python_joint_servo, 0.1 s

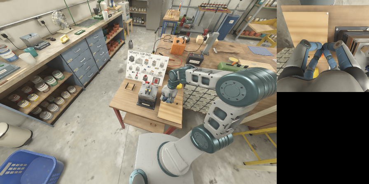R joints 53 -82 10 121 0 49 -7, 440 23 126, 0 0 -100, 81 59 0, 10, tips 0 -17 157, 14 0 157, 0 13 157, -15 0 157. Torso joints 580. Base. Camera 13 175 747, 60 10 -80, 16 -99 0
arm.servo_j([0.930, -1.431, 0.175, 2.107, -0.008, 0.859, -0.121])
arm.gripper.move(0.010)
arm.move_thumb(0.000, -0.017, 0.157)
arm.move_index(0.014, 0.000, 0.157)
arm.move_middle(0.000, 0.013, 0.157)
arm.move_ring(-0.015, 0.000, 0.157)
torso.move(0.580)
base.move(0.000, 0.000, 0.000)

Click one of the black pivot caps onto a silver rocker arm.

arm.servo_j([0.986, -1.441, 0.289, 2.182, -0.004, 0.670, -0.170])
arm.gripper.move(0.000)
arm.move_thumb(0.000, -0.011, 0.154)
arm.move_index(0.006, 0.000, 0.153)
arm.move_middle(0.000, 0.007, 0.154)
arm.move_ring(-0.007, 0.000, 0.153)
